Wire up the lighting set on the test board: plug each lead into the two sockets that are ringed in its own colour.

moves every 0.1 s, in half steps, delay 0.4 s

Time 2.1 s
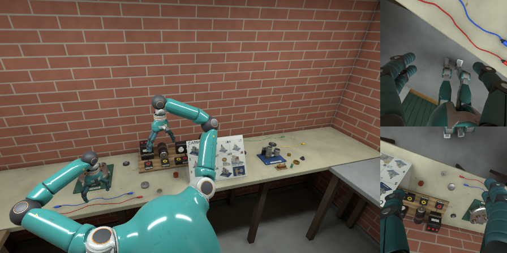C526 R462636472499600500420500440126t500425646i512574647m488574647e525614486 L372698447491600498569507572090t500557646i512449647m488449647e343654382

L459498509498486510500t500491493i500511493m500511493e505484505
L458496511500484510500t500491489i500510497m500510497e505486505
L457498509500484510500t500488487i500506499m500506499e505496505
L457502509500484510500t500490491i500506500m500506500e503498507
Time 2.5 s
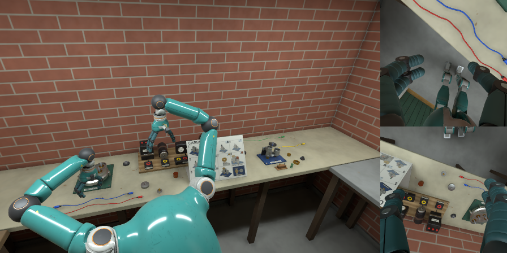C526 R462636472499600500420500440126t500425646i512574647m488574647e525614486 L363696448484599497560512579064t500547646i512466635m488466635e344650381

L457504509500484510500t500492495i500505500m500505500
L457500511500484510500t500494499
L457508509498484510500t500495500i500502500m500502500
L457508509500484510500t500495500
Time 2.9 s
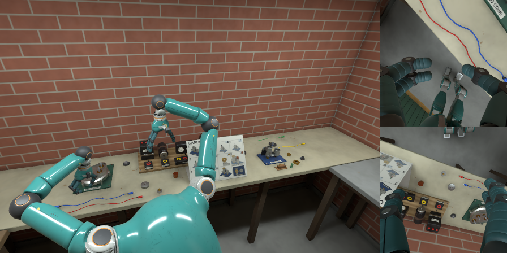C526 R462636472499600500420500440126t500425646i512574647m488574647e524615486 L353696450478597494549517586040t500533632i512476631m488476631e345648383

L459510509500486510500t500495499i500502499m500502499
L459512509500486510500t500497500i500500499m500500499
L459512509500484510500t500498499i500502499m500502499
L459514509500484510500t500499500i500499500m500499500
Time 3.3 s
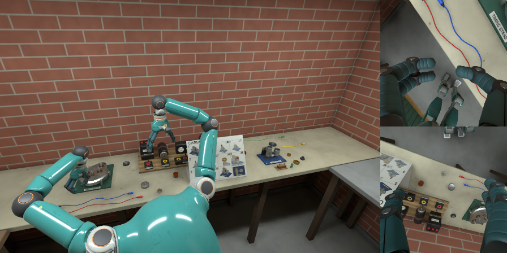C526 R462636472499600500420500440126t500425646i512574647m488574647e525614486 L345696452472596490538520590028t500526630i512480631m488480631e346648385

L461518509498484510500i500499501m500499501
L461520508500484510500
L461522508500484510500
L463524508500486510500
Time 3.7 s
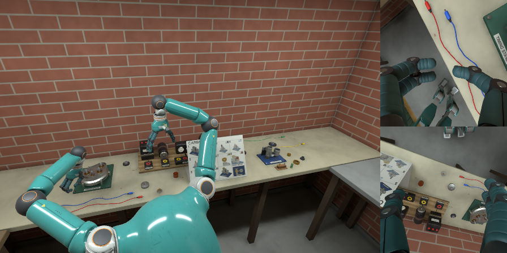C526 R462636472499600500420500440126t500425646i512574647m488574647e525614486 L334699454466593486524523594023t500521629i512482630m488482630e346650388

L465526508500486510500
L468528507500484510500
L470532507498484510500
L473534508498484510500
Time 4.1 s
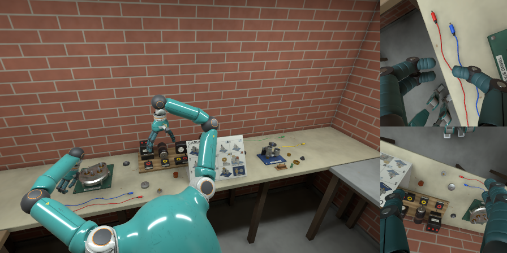C526 R462636472499600500420500440126t500425646i512574647m488574647e525614486 L326703456461590481511525596024t500521629i512481631m488481631e347653393

L476536507500484510500
L478538505500486510500
L483542504500486510500
L487544503500484510500
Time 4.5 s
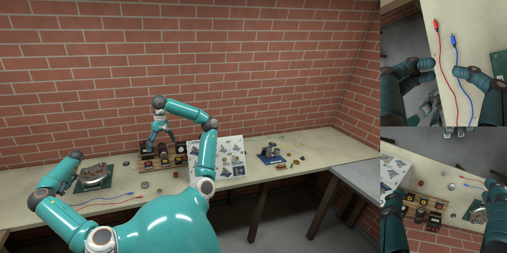C526 R462636472499600500420500440126t500425646i512574647m488574647e525614486 L319710458458587475498526596024t500521629i512481631m488481631e349657398

L491544502500484510500
L496534501498488508500
L498522500499492506500
L500512500
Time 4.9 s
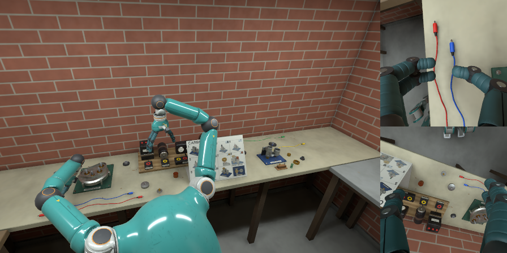C526 R462636472499600500420500440126t500425646i512574647m488574647e525614486 L315717459455584471487526596024t500521629i512481631m488481631e350661402

hold
hold
hold
L482508498
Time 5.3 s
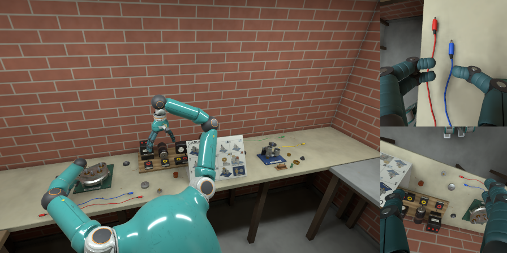C526 R462636472499600500420500440126t500425646i512574647m488574647e525614486 L314725459453581466476526594024t500521629i512481631m488481631e352666406

L466518494
L463526493500502500500
L464530494
L473536494
L481540496
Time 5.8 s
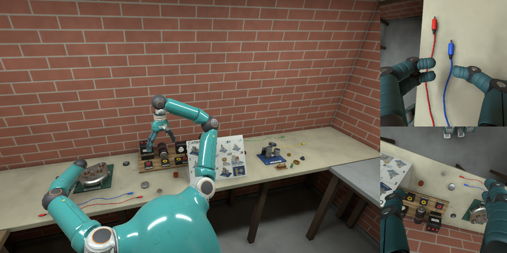C526 R462636472499600500420500440126t500425646i512574647m488574647e525614486 L311726459453581466476525594024t500521629i512481631m488481631e352668406

L490532498
L496518501
L500508500
hold
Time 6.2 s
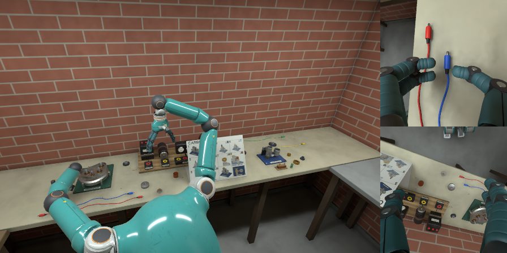C526 R462636472499600500420500440126t500425646i512574647m488574647e525614486 L304733457453581466477526594024t500521629i512481631m488481631e353672407

hold
hold
Lt500495500i500505500m500505500
L500502500
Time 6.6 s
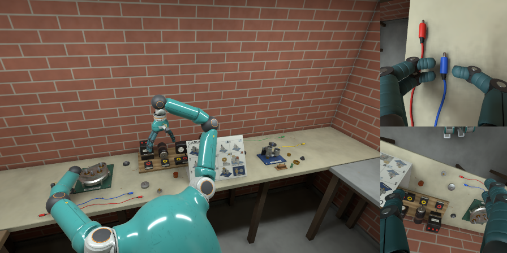C526 R462636472499600500420500440126t500425646i512574647m488574647e525614486 L304737457452581466477526594024t500521629i512481631m488481631e353674407

L500506500t500495500i500505500m500505500
L500508500t500497500i500505500m500505500
Lt500497500i500505500m500505500
Lt500497500i500504500m500504500
Lt500496500i500503500m500503500
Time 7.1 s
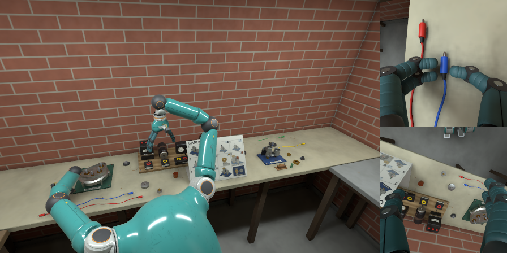C526 R462636472499600500420500440126t500425646i512574647m488574647e525614486 L304737457452581466477525594014t500516629i512485631m488485631e353674407

Lt500501500i500501500m500501500
Lt500499499i500502499m500502499
hold
Li500502499m500503499
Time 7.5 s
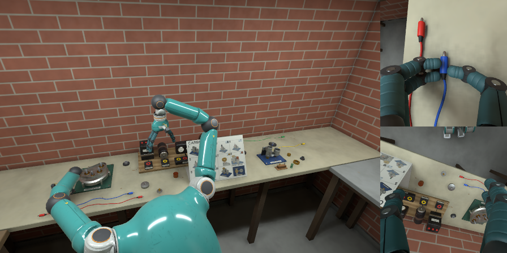C526 R462636472499600500420500440126t500425646i512574647m488574647e525614486 L304738457452581466477525594006t500513630i512490631m488489631e353674407

hold
L500494500t500498499
L498486500
L498478500
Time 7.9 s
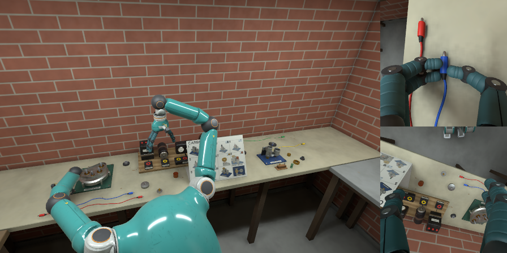C526 R462636472499600500420500440126t500425646i512574647m488574647e525614486 L304738457452581466477525594006t500513629i512491630m488490631e353674407

L500476500
L500472498
L500472498
L500482500
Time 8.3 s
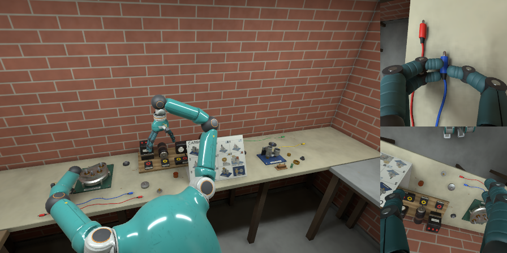C526 R462636472499600500420500440126t500425646i512574647m488574647e525614486 L303735457452581466477525594005t500513629i512492630m488490631e353673407

hold
L500500500
hold
L502496500500502500500t500497498i500502499m500504498
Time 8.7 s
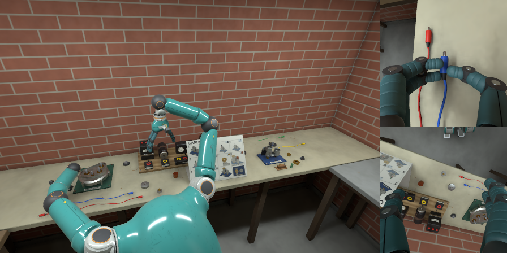C526 R462636472499600500420500440126t500425646i512574647m488574647e525614486 L303730457452581466477525594005t500513629i512492630m488490631e352670406

L504474499499510504500t500496498
L509446496498516508500
L514418491499524512500i500501500m500505498
L521402490499530514500
L523398489499532514500i500500501
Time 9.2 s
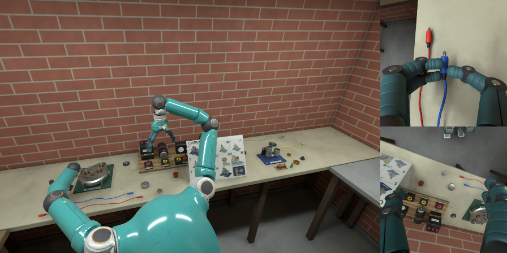C526 R462636472499600500420500440126t500425646i512574647m488574647e525614486 L304729457452581467478526594005t500513629i512492630m488490631e351668404

L525398487499532514500
L528398486500532516500t500497499i500499501
L530398486500532516500t500498499m500504498e499444442
L532400487503532515500e500450445
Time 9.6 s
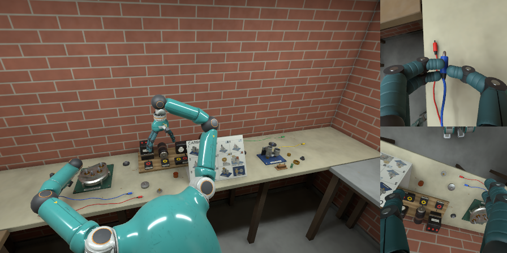C526 R462636472499600500420500440126t500425646i512574647m488574647e525614486 L307711456439576477494525597004t500513629i512494629m488490632e347656393

L534400485503532515500e501456441
L537402484503532513500e503462441
L539402482505532513500e505464442
L541404481507532514500
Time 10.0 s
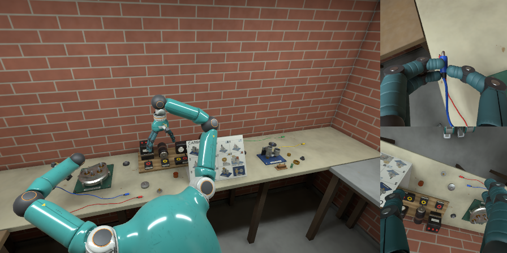C526 R462636472499600500420500440126t500425646i512574647m488574647e525614486 L313689453426568494515525596004t500513630i512493630m488490632e346644380

L543406481507530514500t500499499
L546408480507530514500
L548408478508532512500
L551410477509532512500t500498499
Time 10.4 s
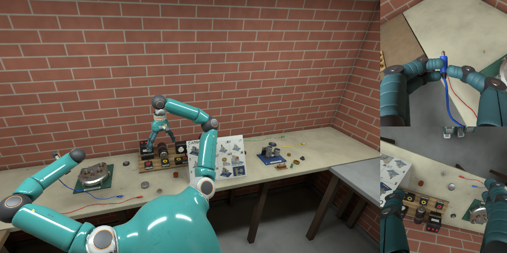C526 R462636472499600500420500440126t500425646i512574647m488574647e525614486 L320670451421560513533524591005t500513630i512493630m488490632e346638370

L551414475510532510500
L553414473510532510500
L555414474512532511500e513494445
L556416472512532509500e515494444
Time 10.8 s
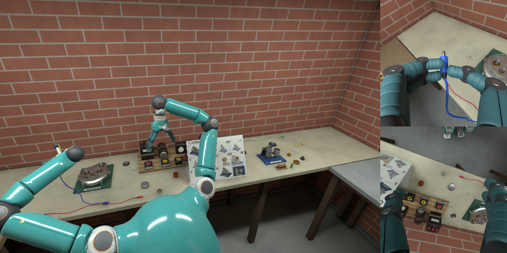C526 R462636472499600500420500440126t500425646i512574647m488574647e525614486 L331646446422550538554523581005t500514630i512493630m488490632e348634355

L552418469513532507500e511502451
L535432473511526507500e504510466
L517452481507518504500e499512479
L504476491
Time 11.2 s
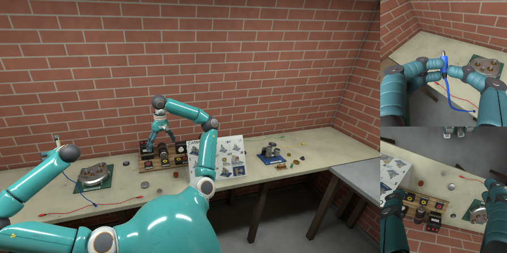C526 R462636472499600500420500440126t500425646i512574647m488574647e524614486 L343628441430539559570522568005t500514630i512493630m488490632e350632343

hold
hold
hold
hold
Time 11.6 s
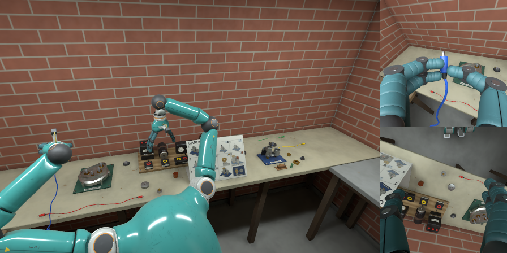C526 R462636472499600500420500440126t500425646i512574647m488574647e525614486 L350614435440532573580520557005t500514630i512493630m488490632e351634338

hold
hold
L500500500500502502500
hold
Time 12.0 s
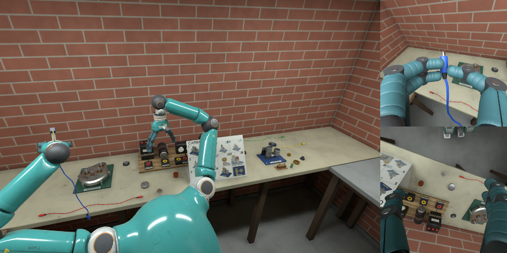C526 R462636472499600500420500440126t500425646i512574647m488574647e525614486 L350614435440532573580520557005t500514630i512493630m488490632e351634338

L498500500500500500500
hold
L500500500
hold
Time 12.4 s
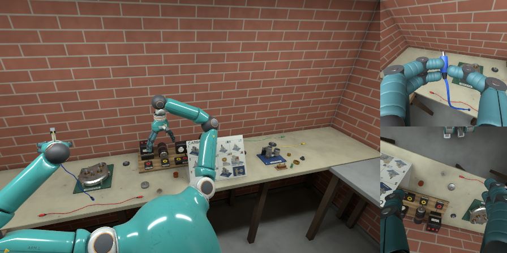C526 R462636472499600500420500440126t500425646i512574647m488574647e525614486 L350614436440532573580521556005t500514630i512493630m488490632e351634338

hold
hold
hold
hold
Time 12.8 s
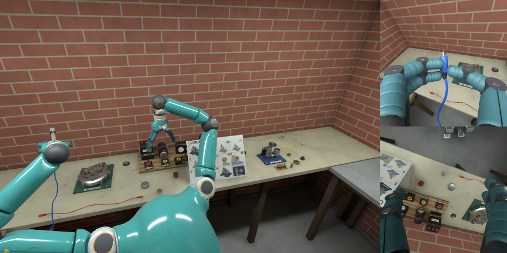C526 R462636472499600500420500440126t500425646i512574647m488574647e525614486 L350614435440532573580521557005t500514630i512493630m488490632e351634338

B500498499
B500494495
B501487490
B502480486
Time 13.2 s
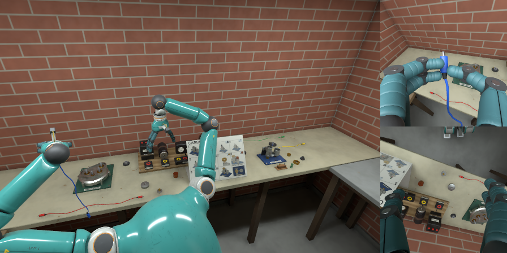C526 R462636472499600500420500440126t500425646i512574647m488574647e525614486 L350614435440532573580521557005t500514630i512493630m488490632e351634338

B502475482
B502471479
B502468477
B501466475
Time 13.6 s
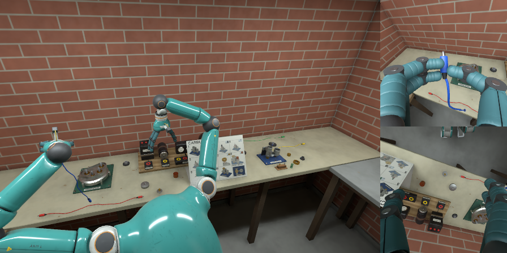C526 R466636475500600500419500442126t500425646i512574647m488574647e531614488 L353614440441532574581520555005t500514630i512493630m488490632e353634344

B501465474
B502466475
B502468477
B502471479
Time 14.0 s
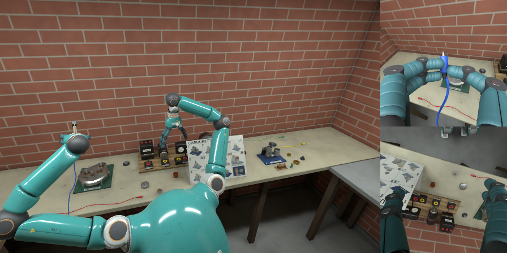C526 R482636484499600500415500447126t500425646i512574647m488574647e549614493 L367614456446532578584520550005t500514630i512493630m488490632e362634362

B502475482
B501481486
B500487490
B500493495
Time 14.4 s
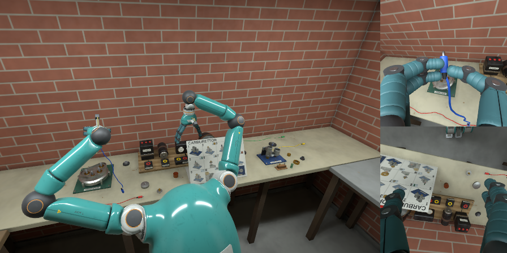C526 R501636493499600500411499454126t500425646i512574647m488574647e568614496 L385614474452532582588521543005t500514630i512493630m488490632e372634379

B501497498
B504494496
B507487490
B509480485
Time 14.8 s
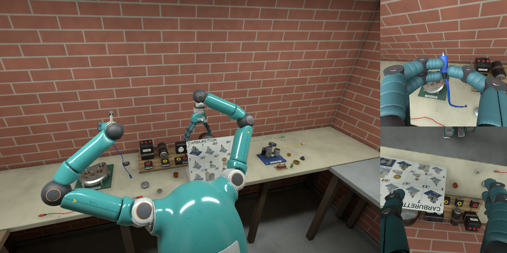C526 R512636496499600500410499457126t500425646i512574647m488574647e576614497 L395614482455532583589521540005t500514630i512493630m488490632e376634386

B511474481
B514470478
B515467476
B516465475
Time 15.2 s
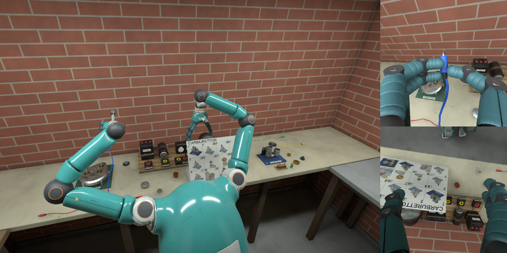C526 R515636499500600501409500459126t500425646i512574647m488574647e582614500 L398614487457532584590520538005t500514630i512493630m488490632e379634394

B516465474
B516466475
B515468476
B513471479
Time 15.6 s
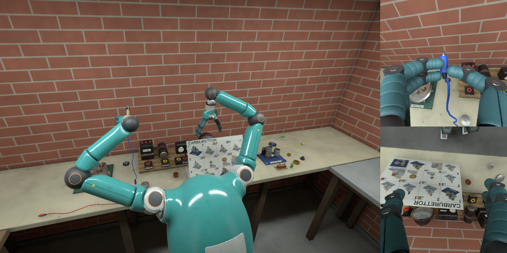C526 R529636508499600500407500464126t500425646i512574647m488574647e594614504 L412614503462532587592520533005t500514630i512493630m488490632e386634409

B511476482
B508482486
B506488491
hold
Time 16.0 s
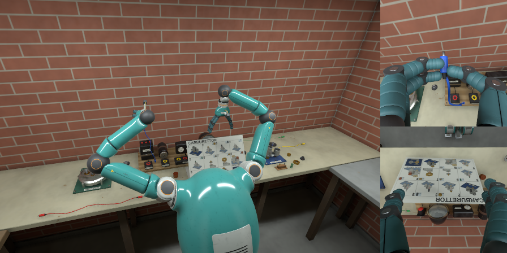C526 R550636520499600500404499472126t500425646i512574647m488574647e616614511 L433614525469532590595521525005t500514630i512493630m488490632e400634435

hold
hold
hold
hold
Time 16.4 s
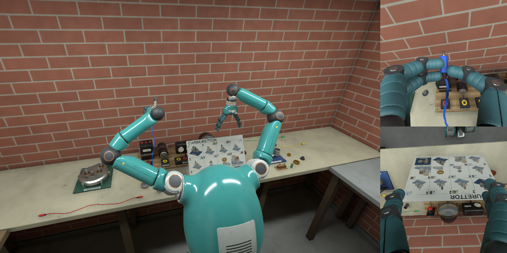C526 R560636524499600500403499476126t500425646i512574647m488574647e623614513 L442614533472532591595521522005t500514630i512493630m488490632e405634443

hold
hold
hold
hold
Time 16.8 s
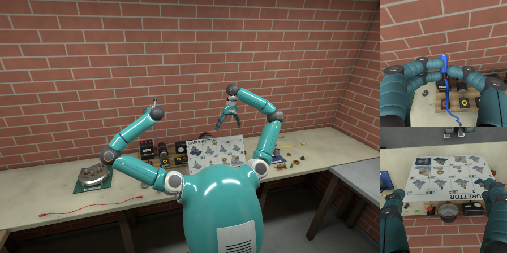C526 R559636524500600500403500476126t500425646i512574647m488574647e623614513 L442614533473532591595520522005t500514630i512493630m488490632e405634443

hold
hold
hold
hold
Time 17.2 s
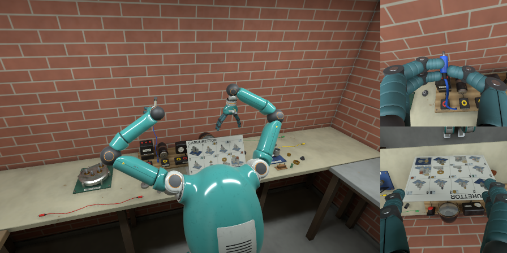C526 R559636524500600500403500476126t500425646i512574647m488574647e623614513 L442614533473532591595521522005t500514630i512493630m488490632e405634443

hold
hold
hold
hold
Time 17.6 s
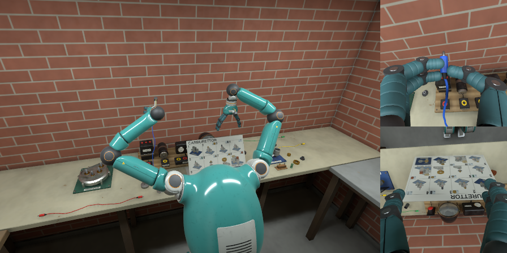C526 R559636524499600500403500476126t500425646i512574647m488574647e623614513 L442614533473532591595521522005t500514630i512493630m488490632e405634443

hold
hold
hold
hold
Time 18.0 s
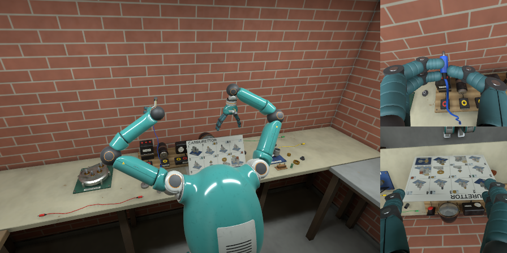C526 R559636524499600500403500476126t500425646i512574647m488574647e623614513 L442614533473532591595521522005t500514630i512493630m488490632e405634443

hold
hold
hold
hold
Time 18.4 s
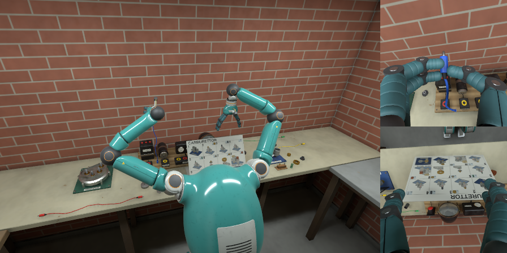C526 R559636524499600500403500476126t500425646i512574647m488574647e623614513 L442614533473532591595521522005t500514630i512493630m488490632e405634443

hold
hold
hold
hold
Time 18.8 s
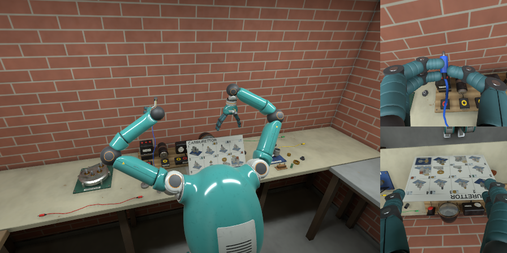C526 R559636524499600500403500476126t500425646i512574647m488574647e623614513 L442614533473532591595521522005t500514630i512493630m488490632e405634443

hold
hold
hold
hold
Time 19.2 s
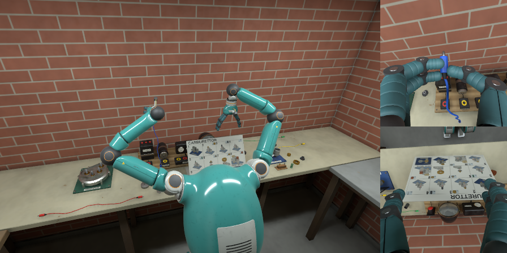C526 R559636524499600500403500476126t500425646i512574647m488574647e623614513 L442614533473532591595521522005t500514630i512493630m488490632e405634443

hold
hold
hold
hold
